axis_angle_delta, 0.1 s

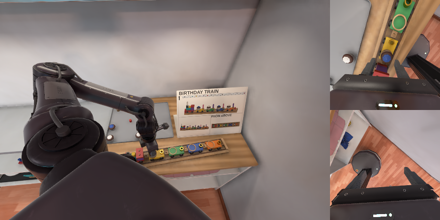R 264 -361 272, 0 0 -100, 0 -100 0, 110. L 275 301 101, 0 0 -100, -40 -92 0, 55. Base. Head 42 48. Camera 111 53 721, 49 45 -74, 67 -74 0

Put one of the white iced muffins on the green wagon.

right position: 0.0 0.0 0.0
left position: 0.6 3.1 0.9; rotation: 0.01 0.02 -1.00 3.0; gripper: 6.1
base: 0.0 0.0 0.0
